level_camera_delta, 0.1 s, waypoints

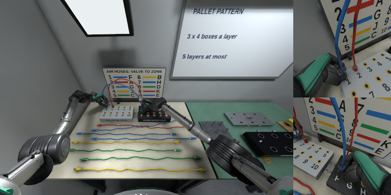R -34 550 485, -43 90 -4, -8 1 100, 7, tips 15 35 125, 24 55 125, 6 58 125, -10 43 56, -22 42 51. L -319 543 545, 37 93 1, -8 5 -100, 8, tips 15 -34 125, 24 -58 125, 5 -56 126, -10 -43 56, -22 -42 51. Base. Head 0 40. Camera 617, 0 65 76, 100 0 0

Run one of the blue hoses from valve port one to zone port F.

R500501501499500499493t500499500i500501500m500501500r500500500l501500501 L500501500499500500492t500501500i500499500m500499500r500501501l501500500 B500500500 E502501
